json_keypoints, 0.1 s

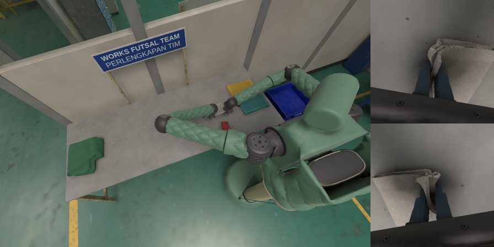R 615 79 819, 25 -1 -97, -97 4 -25, 11. L 621 247 820, 25 -1 -97, 97 -4 25, 9. Base. Camera -75 601 2160, 46 -7 -88, -33 -94 -9
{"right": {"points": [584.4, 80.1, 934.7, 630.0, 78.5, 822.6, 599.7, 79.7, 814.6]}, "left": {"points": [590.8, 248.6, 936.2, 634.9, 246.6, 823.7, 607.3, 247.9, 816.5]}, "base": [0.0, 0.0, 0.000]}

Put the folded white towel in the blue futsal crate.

{"right": {"points": [584.8, 79.3, 933.5, 627.1, 77.5, 820.4, 602.3, 78.5, 814.0]}, "left": {"points": [590.6, 249.9, 933.7, 632.5, 247.9, 820.6, 609.0, 248.9, 814.5]}, "base": [0.1, 0.0, 0.000]}
